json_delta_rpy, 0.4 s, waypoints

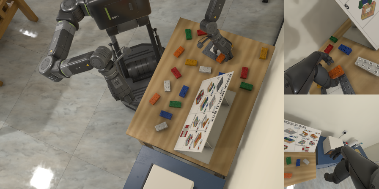R 510 -81 448, 0 0 -100, 97 26 0, 54, tips 15 12 124, 23 81 125, 6 81 125, -10 40 66, -22 39 59. L 306 444 49, 0 0 -100, -81 -59 0, 54, tips 15 -12 125, 23 -81 125, 6 -81 125, -10 -41 65, -22 -40 58. Base. Camera 1061 42 1801, -36 -4 -93, 27 95 -15

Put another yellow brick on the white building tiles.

{"right": {"position": {"x": -0.5, "y": 0.2, "z": 0.1}, "rotation": {"roll": 0.2, "pitch": 0.0, "yaw": 0.0}, "grip": 0.56, "thumb": {"thumb_x": 0.4, "thumb_y": -0.2, "thumb_z": -0.1}, "index": {"index_x": 0.1, "index_y": 0.2, "index_z": 0.0}, "middle": {"middle_x": 0.2, "middle_y": -0.3, "middle_z": -0.3}, "ring": {"ring_x": 0.0, "ring_y": 0.0, "ring_z": -0.2}, "little": {"little_x": 0.0, "little_y": 0.2, "little_z": -0.1}}, "left": {"position": {"x": 5.5, "y": 4.7, "z": 2.0}, "rotation": {"roll": -0.1, "pitch": 0.0, "yaw": 0.0}, "grip": 0.50, "thumb": {"thumb_x": 0.0, "thumb_y": -5.0, "thumb_z": 0.0}, "index": {"index_x": 0.0, "index_y": 5.0, "index_z": 0.0}, "middle": {"middle_x": 0.0, "middle_y": 5.0, "middle_z": 0.0}, "ring": {"ring_x": 0.0, "ring_y": 0.0, "ring_z": 1.5}, "little": {"little_x": 0.6, "little_y": 1.1, "little_z": 1.6}}, "base": {"forward": 0.0, "left": 0.2, "turn_left": 0.0}}
